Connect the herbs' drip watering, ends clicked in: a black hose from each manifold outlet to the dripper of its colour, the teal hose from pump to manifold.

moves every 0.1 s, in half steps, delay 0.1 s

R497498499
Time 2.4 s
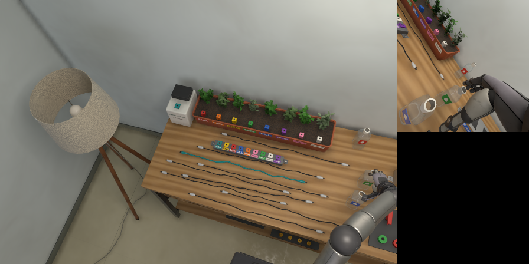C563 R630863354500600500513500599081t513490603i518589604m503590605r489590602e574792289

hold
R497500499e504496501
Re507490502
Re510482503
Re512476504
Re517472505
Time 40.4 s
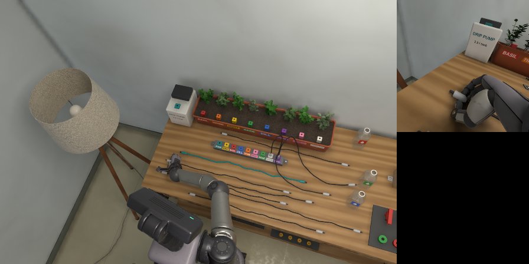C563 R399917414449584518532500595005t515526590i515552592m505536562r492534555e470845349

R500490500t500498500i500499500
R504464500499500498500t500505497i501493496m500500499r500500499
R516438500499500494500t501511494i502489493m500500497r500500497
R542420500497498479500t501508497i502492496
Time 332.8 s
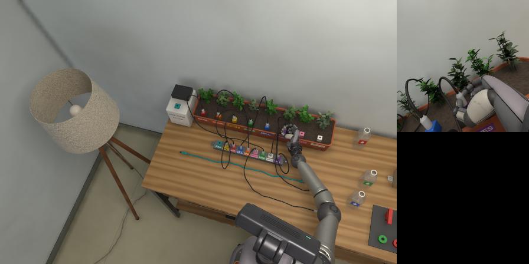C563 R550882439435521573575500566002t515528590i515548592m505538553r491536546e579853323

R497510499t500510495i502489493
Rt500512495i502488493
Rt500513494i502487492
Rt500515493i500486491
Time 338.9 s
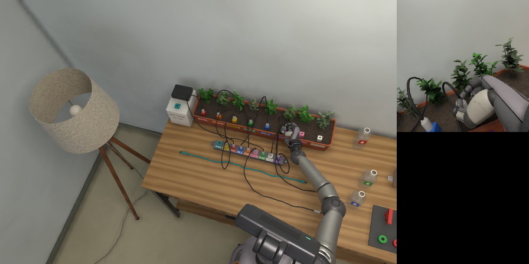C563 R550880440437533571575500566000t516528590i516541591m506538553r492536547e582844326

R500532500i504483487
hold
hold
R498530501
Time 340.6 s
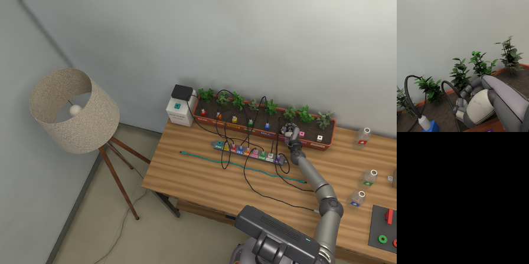C563 R550881440438533571575499566000t516529588i517541590m506538553r492536547e580845327

R501494497t498492503i498516502m500499508r500498508
R515480482t498489503i497518501m500499504
R531464465t498488503i498516501m500500505
R545442447t499495500i499506500m500500504
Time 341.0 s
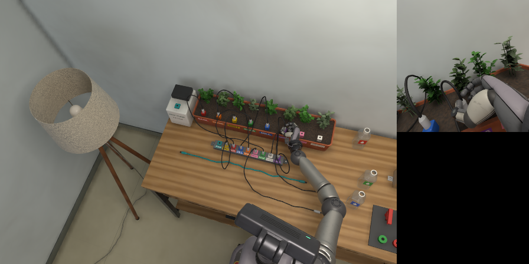C563 R551881439438534570575500566009t515524591i515553591m506537559r492534554e583844325

R551428437501500497500t500500499i500501500
R549418426496498493500
R543420419491496485500
R533440411483494475500
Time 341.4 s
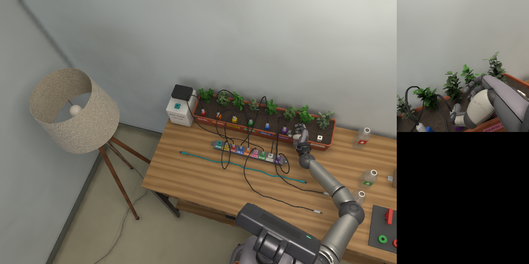C563 R559870430438534571575499566016t514520591i514559591m506537563r492534555e598836318

R524464407478492467500
R517486404473490462500
R514496403472490461500e536426451
R513500404472490461500e528432453
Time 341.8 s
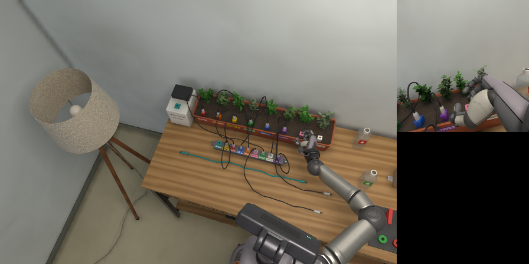C563 R564863415442551564572495569015t514520590i514559591m506537563r492534555e608820310

R512498407472490461500e522432454
R510488411472488461500e517434455
R510480415472488461500e509430460
R507488421471490459500e506438466
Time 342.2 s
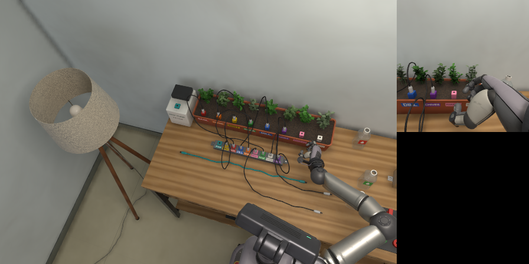C563 R566863399453572551567491574015t514520590i514559591m506537563r492534555e613809302

R505502430473490458500e498448480
R504524437473490458500
R502540441474490460500
R501536434472490461500
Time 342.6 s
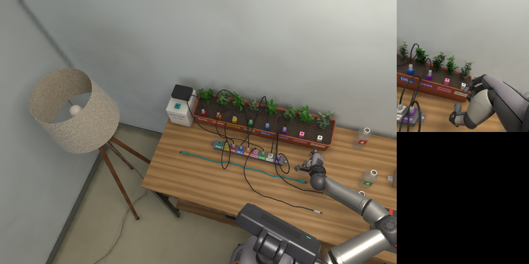C563 R568863386469588537560488579015t514520590i514559591m506537563r492534555e613800298

R501524427472490461500
R502512422472490461500
R503510419474490460500
R502520422474490460500
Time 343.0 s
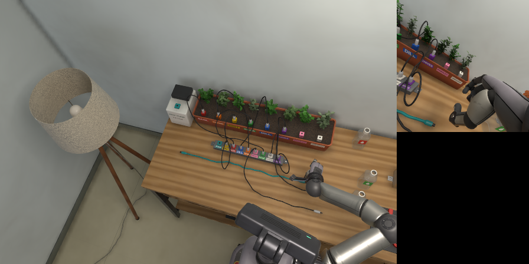C563 R569869374488597521552488584015t514520590i514559591m506537563r492534555e611795298

R500534426474490460500e483486522
R500550433472490461500
R499562436472490461500
R499570440472492461500
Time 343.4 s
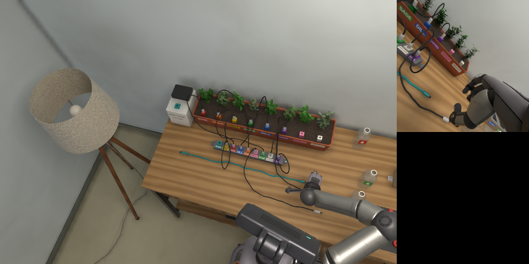C563 R570874361509599506545490589015t514520590i514559591m506537563r492534555e608792300

R499574440474492460500
R499578443475490461500
R500582444475490461500e449548579
R505588450479492468500
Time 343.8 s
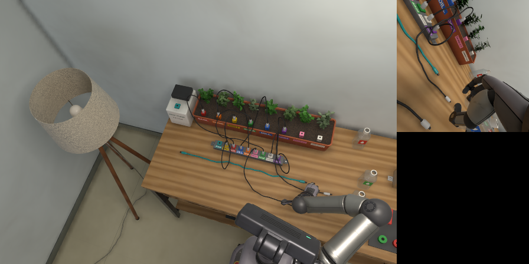C563 R571886350531595492539495592015t514520590i514559591m506537563r492534555e601794312

R510592459483494475500
R516586472
R518574483
R513550490
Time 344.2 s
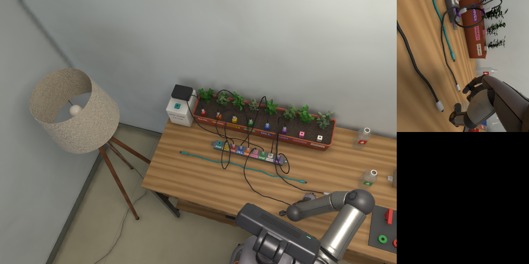C563 R574900343546587483535500594015t514520590i514559591m506537563r492534555e595805323

R507528496
hold
hold
hold
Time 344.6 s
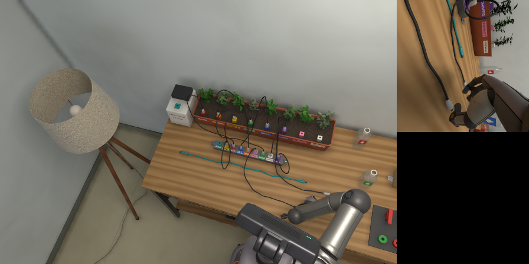C563 R576907342547587483535500594015t514520590i514559591m506537563r492534555e594810324

R497498499499500498500
hold
hold
hold
R511514496t500501500
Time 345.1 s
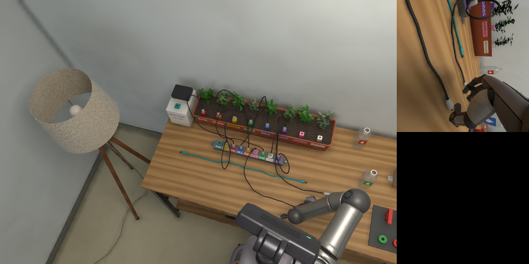C563 R575907342547586483535500594015t514520590i514559591m506537563r492534555e594810324

R523528491t501507498i501494498m500500498r500500499
R530538487501498502500t500503500i500497500m499500500r500500501e515524491
R528540488t500505499i500495499m500500499r500500499e517526490
R518536491t501512495i502489495m500500498r500500498e510528494
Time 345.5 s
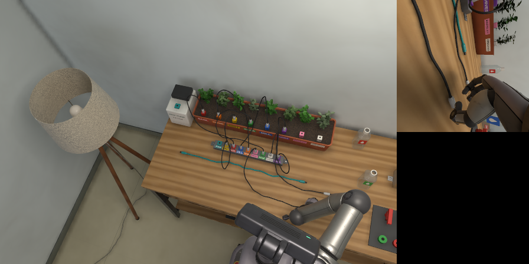C563 R578911341547586483534500594009t515524590i515556590m505537562r492534555e595812324

R509530495t500500499i500498500m500500501r500499500e503528498
R502520499t501506498i501493498m500500499r500500499e498520501
Rt500493503i499506504m500500502r500500502
R500504500t500494503m500500501
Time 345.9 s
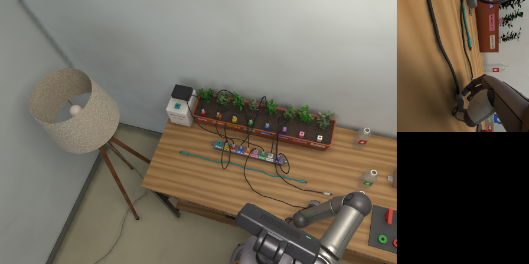C563 R581916340547587483534500594003t515528588i515551589m505537562r492533554e596816323

Rt500493503i499506503
Rt500497501
Rt500498501i499503501
Ri499503501
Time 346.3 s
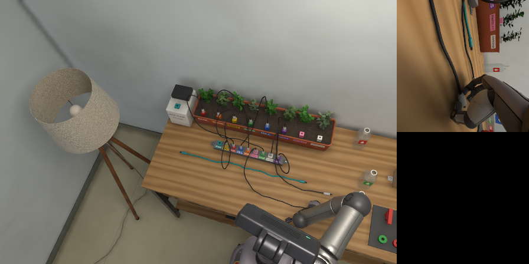C563 R581916340547587484534500594010t514523591i515555592m505537562r492534556e596816323

hold
Rt500500501i500500501
Rt500504500i500495500
R500498500t500505500
Ri501494500
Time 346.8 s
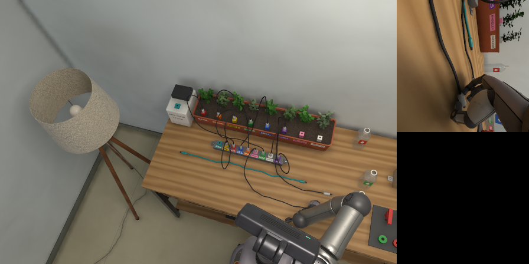C563 R581916340547587484534500594008t514524591i514554592m505536562r492534556e596816323

R499496498i501495500
R497476499i501495500
R498448504502502503500t500498499i500498499
R499424514510504513500t501504497i501494496m500500498r500500498
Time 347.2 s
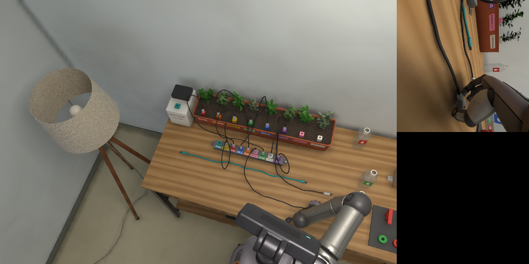C563 R581915340547587483534500594004t514527591i515550593m505536562r492534556e596815323

R500412528519508524500t502509495i502491494m500500497
R501412537526510531500t501506497i501495497r500500497
R501416544528512535500t501507498i501494498m500500497e556442418
R502420546529512536500m500500497r500500498
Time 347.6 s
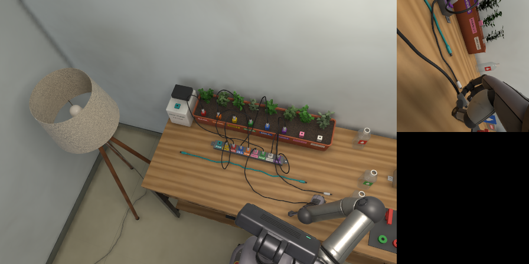C563 R581901344534594491538495592002t515528589i516548591m505537560r492534553e602804315

R500424547530512538500r500500498
R501428548530512538500m500500497r500500498
R500434551530510538500
R500448556530510538500i501493496m500500497r500500498
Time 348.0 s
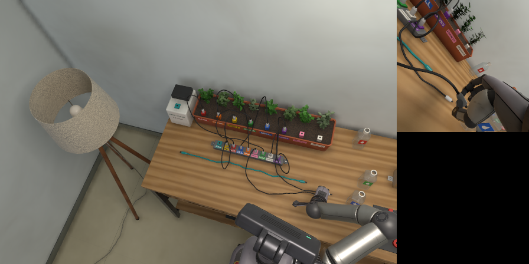C563 R581889353513599506546489588002t515528590i516548592m505537556r492534551e610797301

R501466560530512538500
R500476567531512540500
R501478572531512540500m500501499r500501498
R500472574530512538500
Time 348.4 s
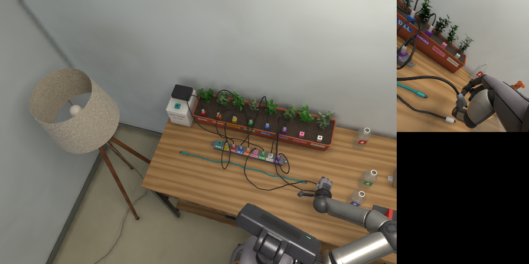C563 R580883364492597523555485582002t515528590i516548592m505537554r492534549e614798293

R500468574530512538500
R499462573530512538500
R499460573530512538500t501507497m500500499r500501499
R497460574530512538500
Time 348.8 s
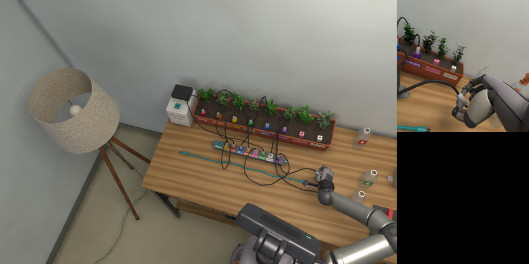C563 R580877377473588540564485576002t515528590i516548592m505538553r492535548e616803291

R498460575530512538500
R498464575531512540500r500501500
R499468577531512540500e500546516
R499474577531512540500i501492496e497552523
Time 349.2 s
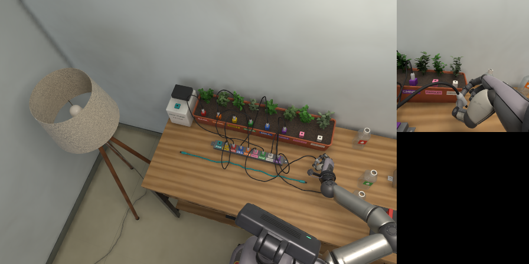C563 R580871390459572556572488569002t515528590i516548592m505538552r492536547e616807293

R500480579530512538500t502509496i501490495e492558530
R500490582530512538500t502511495i501489494
R499502584530512538500t502513494i501488493
R497518585529512536500t503514492i502487491
